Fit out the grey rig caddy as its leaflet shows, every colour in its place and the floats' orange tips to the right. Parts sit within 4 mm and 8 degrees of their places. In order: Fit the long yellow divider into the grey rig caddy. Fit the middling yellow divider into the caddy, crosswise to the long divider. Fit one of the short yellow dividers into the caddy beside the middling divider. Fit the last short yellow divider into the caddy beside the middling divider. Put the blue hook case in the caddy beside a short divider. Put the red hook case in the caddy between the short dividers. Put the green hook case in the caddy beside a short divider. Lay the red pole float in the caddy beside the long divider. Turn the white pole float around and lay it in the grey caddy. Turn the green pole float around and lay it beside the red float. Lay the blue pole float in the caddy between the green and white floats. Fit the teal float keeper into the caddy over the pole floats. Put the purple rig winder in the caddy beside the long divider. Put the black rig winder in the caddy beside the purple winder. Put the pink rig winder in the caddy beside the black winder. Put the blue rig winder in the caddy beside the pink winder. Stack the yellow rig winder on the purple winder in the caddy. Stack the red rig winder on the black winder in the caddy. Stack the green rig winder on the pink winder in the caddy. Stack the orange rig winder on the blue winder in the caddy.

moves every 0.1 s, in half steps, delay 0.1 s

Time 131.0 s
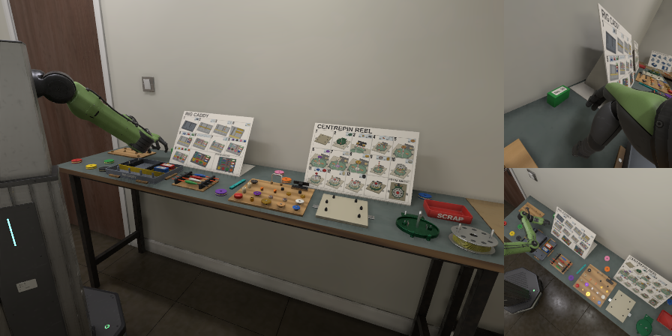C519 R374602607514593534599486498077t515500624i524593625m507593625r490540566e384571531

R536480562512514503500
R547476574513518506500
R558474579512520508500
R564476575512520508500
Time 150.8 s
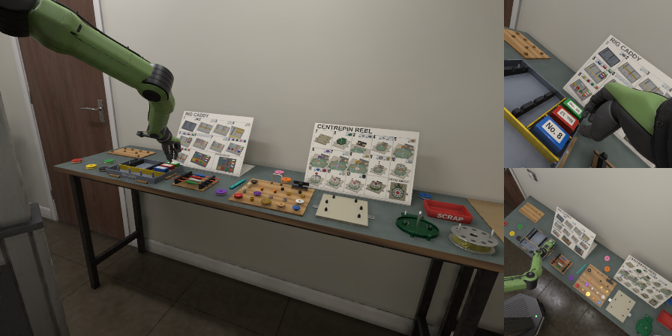C519 R412595544501598520513480597014t515532625i524562625m506561625r490540566e431508457

R498512472494482498500
R499504487
hold
hold
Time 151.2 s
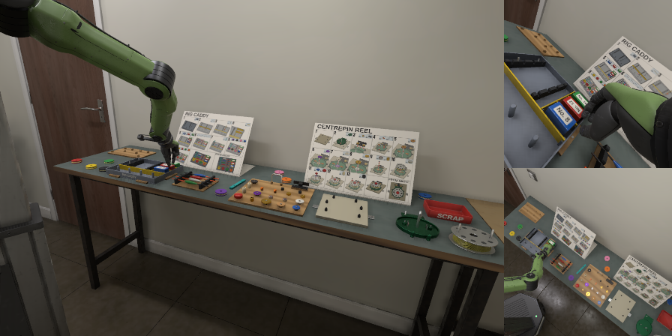C519 R411597540500599517503483599014t515532625i524562625m506561625r490540566e433507456

B501500498
B505500488
B511500472
R502502499 B517499455
B522499445
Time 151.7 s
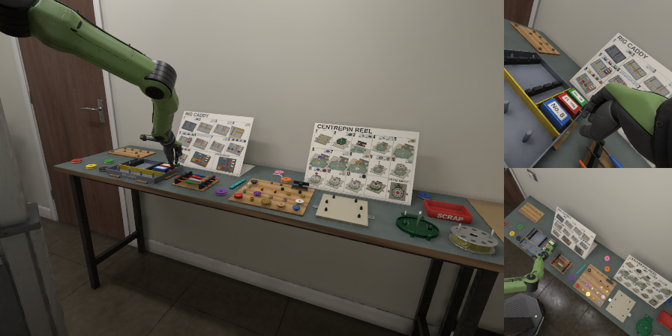C519 R417597538501599517507483598014t515532625i524562625m506561625r490540566e435506453

B525499438
R500500500 B526499437
B525499439
B522499447
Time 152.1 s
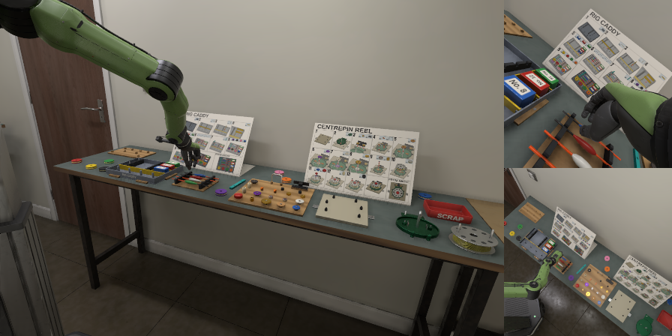C519 R440597530504599516525484595014t515532625i524562625m506561625r490540566e442506444

B516500460
B509500476
R498498499
R496498501
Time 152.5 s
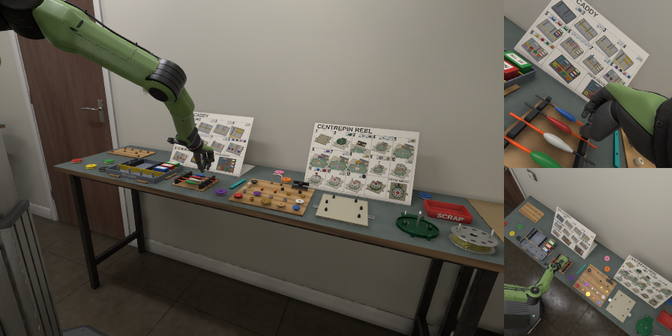C519 R454597524506599515536484592014t515532625i524562625m506561625r490540566e445506437

hold
hold
hold
hold
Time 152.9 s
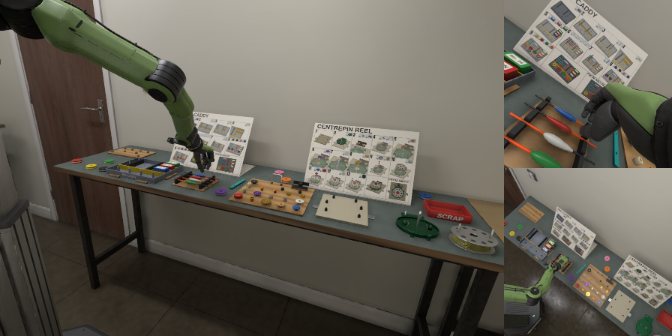C519 R453597524506599515536483592014t515532625i524562625m506561625r490540566e445507437

hold
R501498498
hold
hold
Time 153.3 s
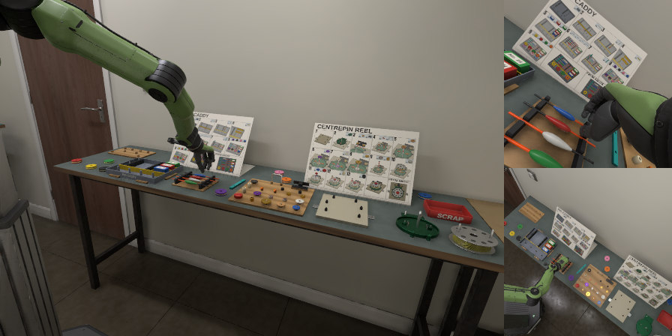C519 R454597523506599515537484591014t515532625i524562625m506561625r490540566e445507437

R499516498
R497530495
R497536495
R498532499
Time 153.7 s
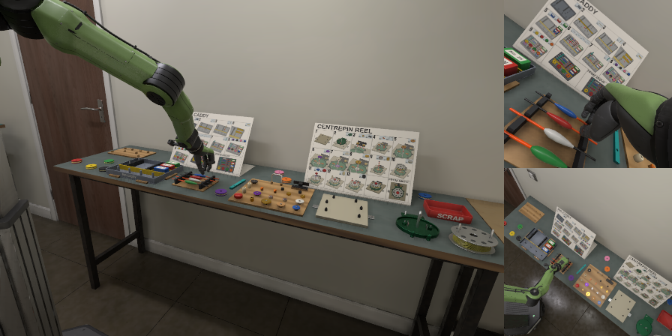C519 R454600523506599515537484591014t515532625i524562625m506561625r490540566e444510436

R498528499
R498524501
R499518502
R500514500
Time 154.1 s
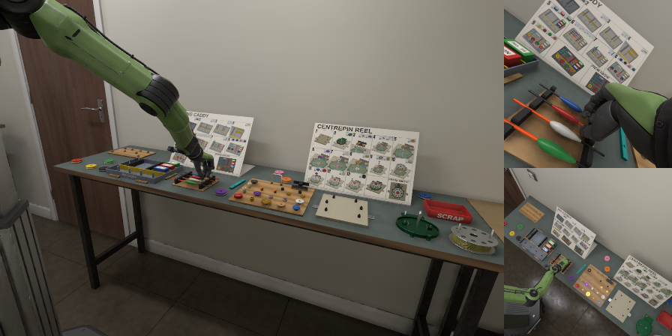C519 R453606523506599516537483591014t515532625i524562625m506561625r490540566e439517435

R500508500
hold
hold
hold
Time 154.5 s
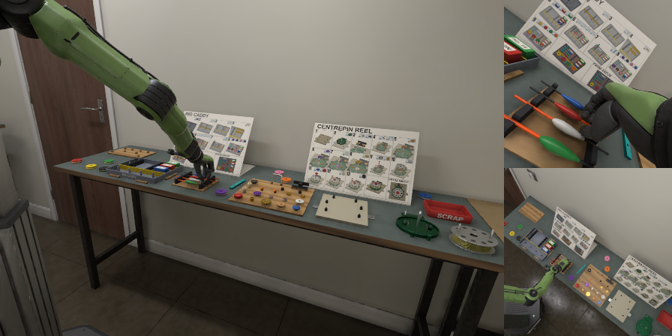C519 R453608523506599516537483591014t515532625i524562625m506561625r490540566e438519435

Rt500505500i500495500m500496500
hold
Rt500505500i500495500m500495500
Rt500505500i500495500m500495500
Rt500505500i500495500m500495500
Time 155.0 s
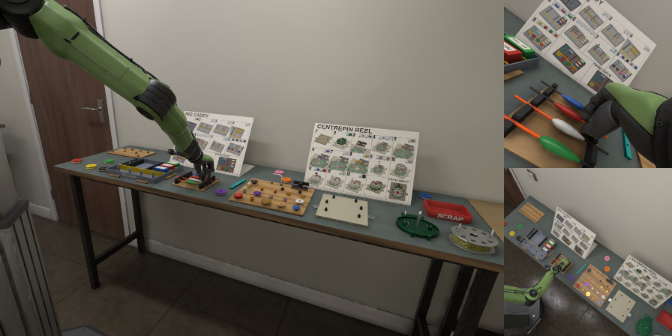C519 R453608523506599516537483591004t515537625i524556625m506557625r490540566e438519435

Ri500494500m500495500
Rt500504498i499498499m500499499r500500499
Rt500506497i499498498m500499498r500500497
R500494500
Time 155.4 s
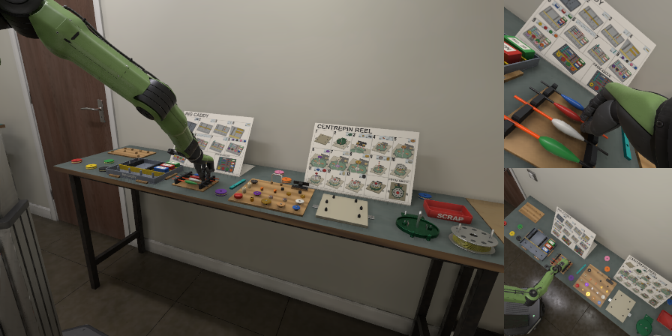C519 R453608523506599516537483591001t515538625i524554626m506554626r490540566e438519435

R500482500r500500497
R493470502499498496500r500500497
R481460507495496488500
R459456519494496484500
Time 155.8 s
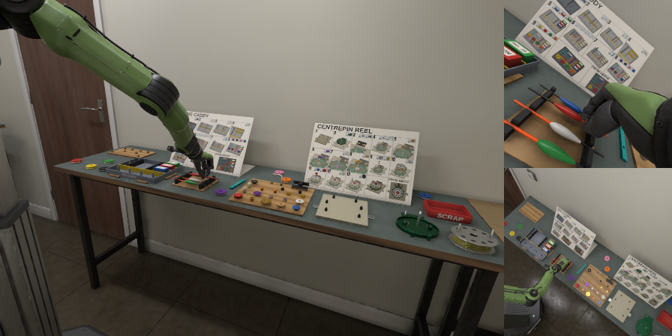C519 R453604523508599515536483592001t515539624i524555625m506555625r490540562e440516435

R435456538497500482500m500497499r500501498
R415458549498504485500
R406458552499508489500
R405458550498510493500
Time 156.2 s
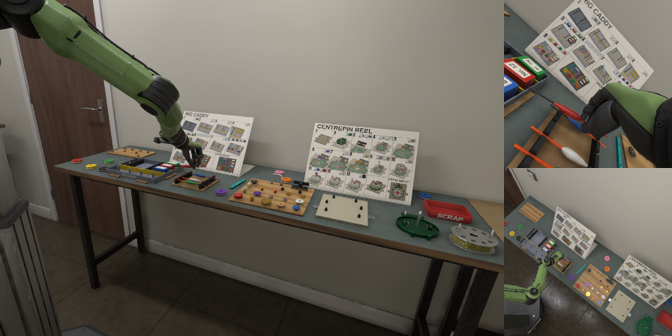C519 R440595531519597512534482592001t515539624i524555625m506555625r490541560e439516438

R406460546494510498500
R404462543493508502500
R403466541492508506500
R399470540491504508500t501505499
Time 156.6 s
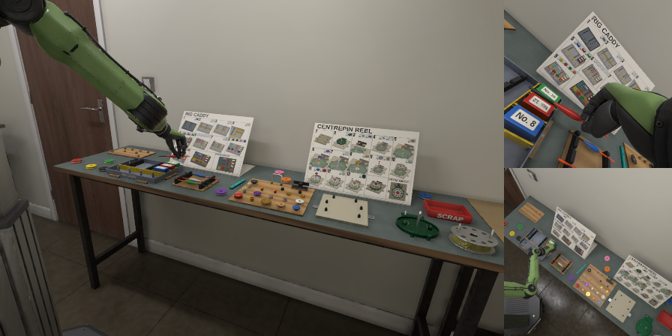C519 R420587540521598508540484590001t515539624i524555625m506555625r490541560e428528444

R398476537488502511500
R396484535488500513500
R397496533489496516500
R399514531489494518500
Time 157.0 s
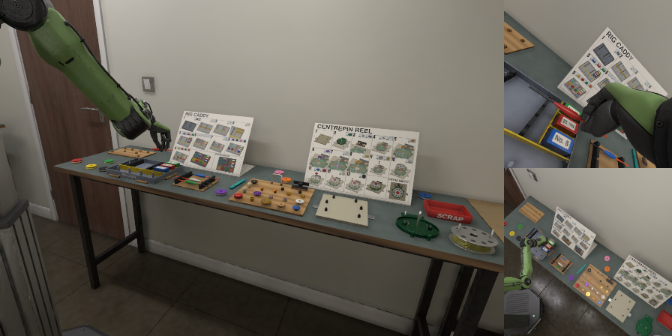C519 R399583547513599500543495590001t515539624i524555625m506555625r490541560e412537454

R404534529489492518500
R417556522491492516500
R432574512494494515500
R451574503494496513500
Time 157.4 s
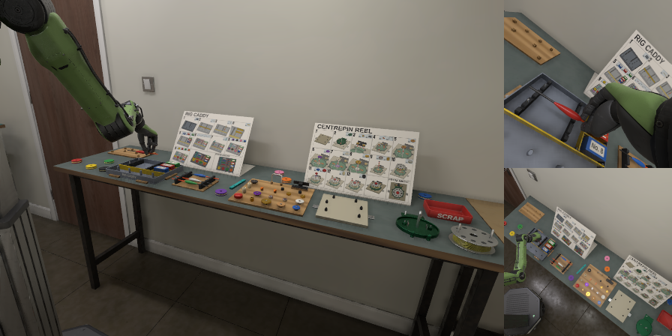C519 R381591552502600493538506592001t515539624i524555625m506555625r490541560e395541461

R470558496
R485536494499498504500
hold
R500504500
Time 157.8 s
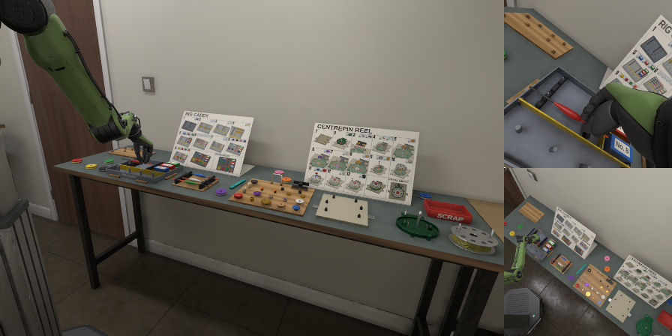C519 R375601551497599490535511593001t515539624i524555625m506555625r490541560e388543462

hold
hold
R501508502496502499500
R501516502494502500500
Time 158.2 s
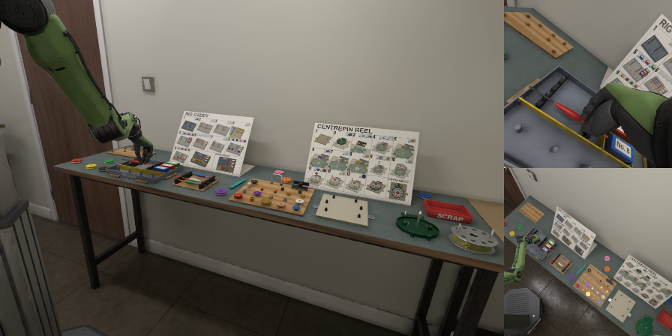C519 R375602551497599490535511593001t515539624i524555625m506555625r490541560e388543462

R499522504492502500500
R499520502494502500500
R501516502
R502514501498500499500
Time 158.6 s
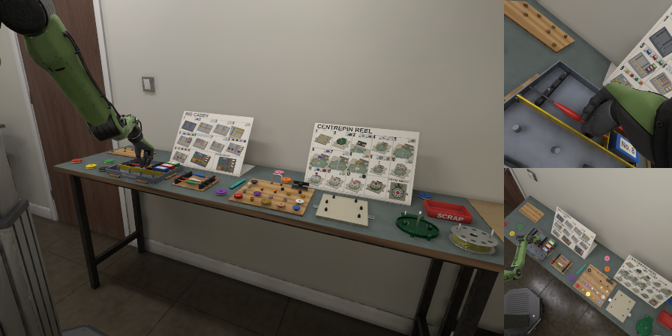C519 R375606552496599485537515592001t515539624i524555625m506555625r490541560e386542465

R500514500
R498514499498500501500
R500510500
R500504500500500500500
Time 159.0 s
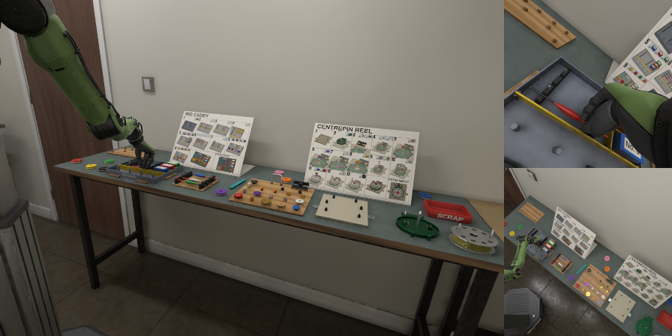C519 R375609552496599484537517591001t515539624i524555625m506555625r490541560e385542466

hold
hold
Rt501504499i499498500m500498500
Rt500501500i500499500m500499500
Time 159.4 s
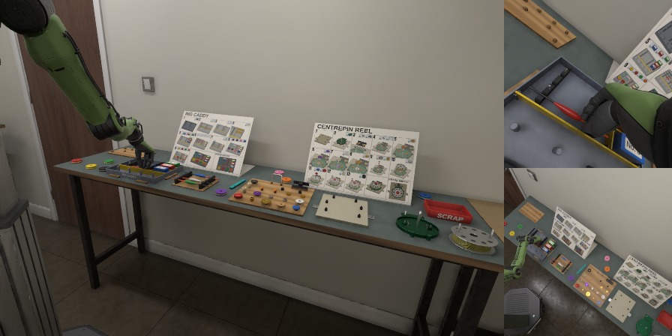C519 R375609552496599484537516592001t515539624i524554625m506555625r490541560e384542466

Rt500499500i500501500m500501500
Rt500498500i500502500m500502500
Rt500497500i500504500m500504500
Rt500497500i500504500m500504500
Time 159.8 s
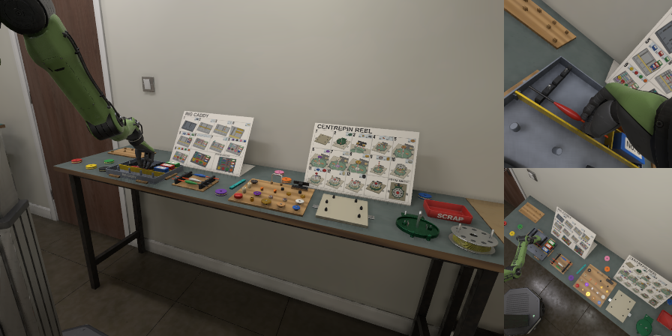C519 R375609552496599484537516592004t515537625i524556625m507556625r490541560e384542466

Rt500497500r500499502
hold
R500496500t500497500r500500502
R499484502
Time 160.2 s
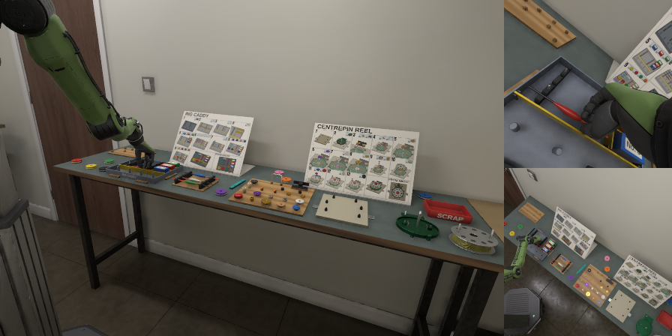C519 R375609552496599484537516592008t515536624i524559625m507560625r490540561e384542466

R501468502502500499500t500497500
R510444503506500495500
R523428498507500491500i500502500m500502500r500500502
R552434486512496487500r500499503
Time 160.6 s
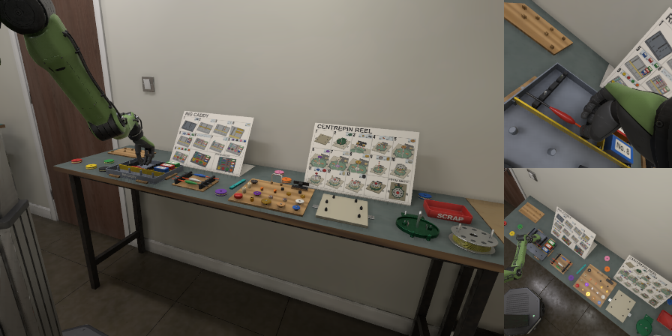C519 R376601552498599486537513592012t515533624i524559625m507560625r490541562e386542465

R576456468517492484500r500499503
R583476451522484481500
R573484442523478484500r500500501
R554492434520472487500
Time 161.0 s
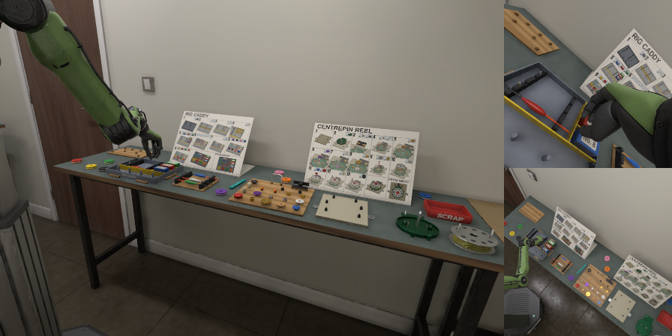C519 R391592546510599500530497595013t515533624i524561625m507562625r490540565e402542455

R536494431517468490500r500500501
R517498426514464494500
R503502424511464499500
R488516418507466506500
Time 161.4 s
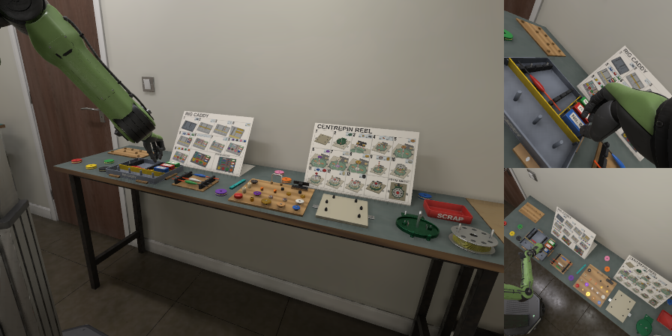C519 R398591532514598515507484599014t515533624i524561625m507562625r490540566e421535438

R479532419502472513500
R477548435499484518500
R479554457499496518500
R488538478499500512500
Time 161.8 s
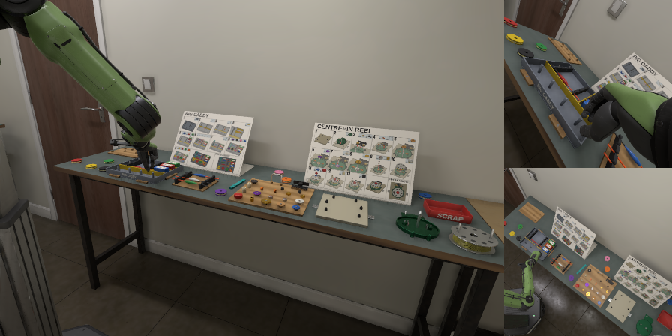C519 R394598518503598518493482598014t515533624i524561625m507562625r490540566e430529426

R495516490
hold
R501500498
hold
hold
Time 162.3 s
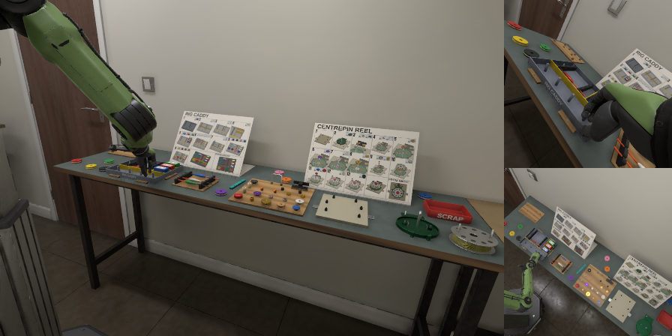C519 R393601516499598518493482598014t515533624i524561625m507562625r490540566e427531423

B503500496
B510500485
B521499469
R501502502 B532499451
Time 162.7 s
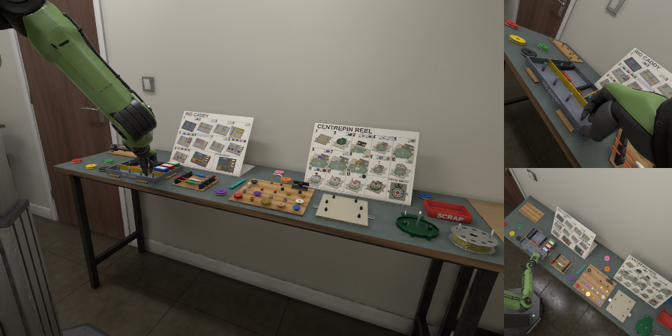C519 R395601517500598518496482598014t515533624i524561625m507562625r490540566e427531423

B542498438
R501502502499502502500 B548497429
B551496424
R502500499500500500500 B551496425
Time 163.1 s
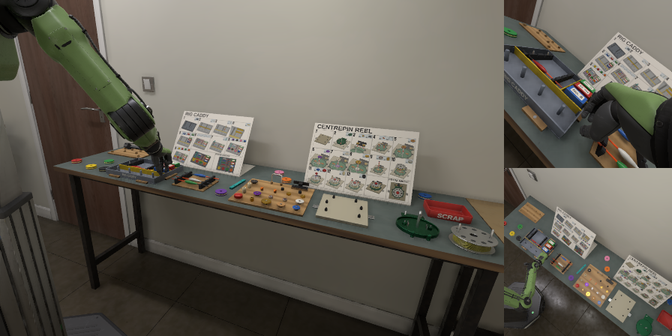C519 R411601522502598518514482597014t515533624i524561625m507562625r490540566e427531423

B549496429
R500500500 B543497438
B535498450
B525499465
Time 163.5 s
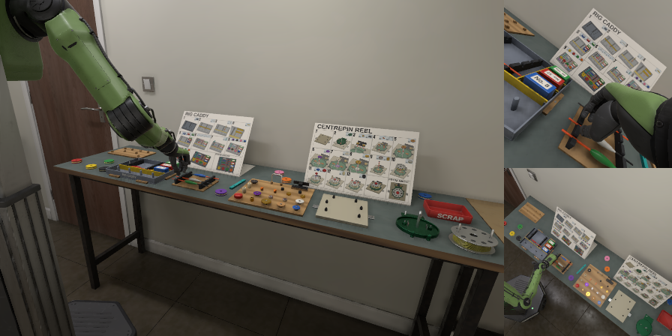C519 R429601523506598517532482593014t515533624i524561625m507562625r490540566e425531423

R499498498 B514499481
R498498499
hold
R498498499
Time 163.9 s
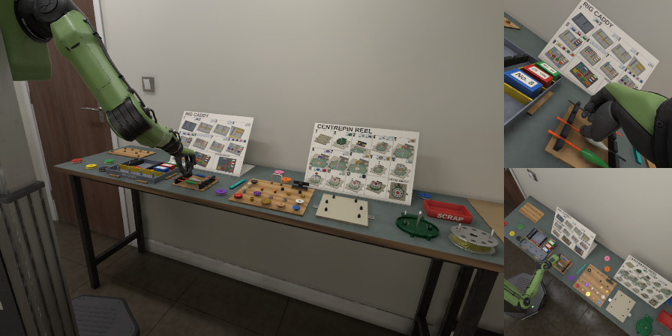C519 R433601524506598517537482591014t515533624i524561625m507562625r490540566e425531424

hold
hold
hold
hold
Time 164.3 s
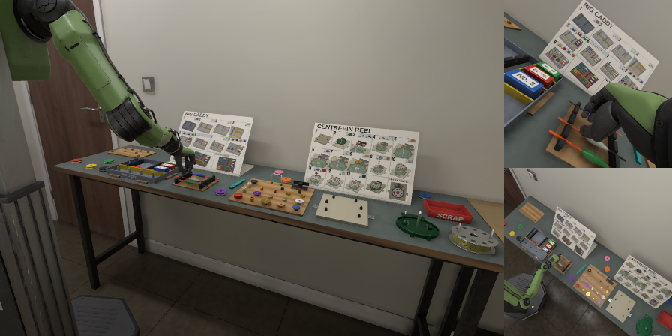C519 R433601524506598517536482591014t515533624i524561625m507562625r490540566e425531424

R501500498
R501510496
R504522495498502501500
R503528497
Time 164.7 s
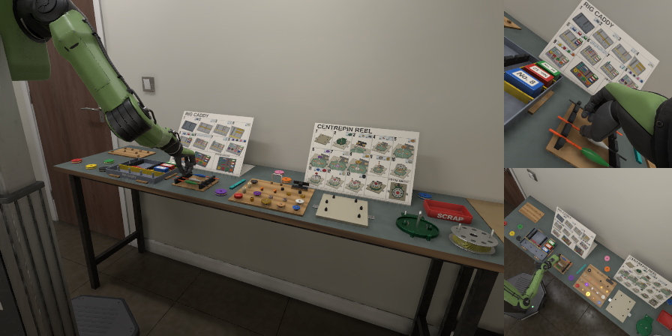C519 R433602523506598516536483591014t515533624i524561625m507562625r490540566e424531424

R501524498
R500520500
R500516500
R499510502
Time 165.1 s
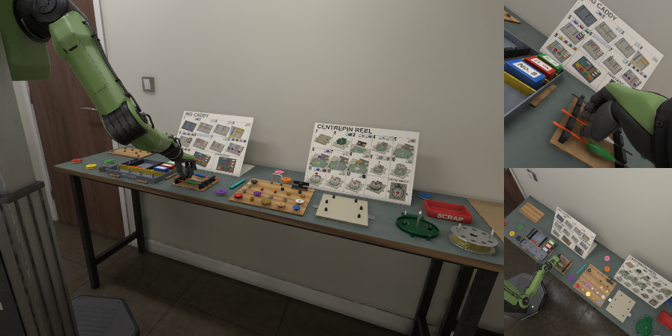C519 R434607523506599516537483591014t515533624i524561625m507562625r490540566e421534425

hold
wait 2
Rt500505500i500495500m500495500
hold
Ri500494500m500495500
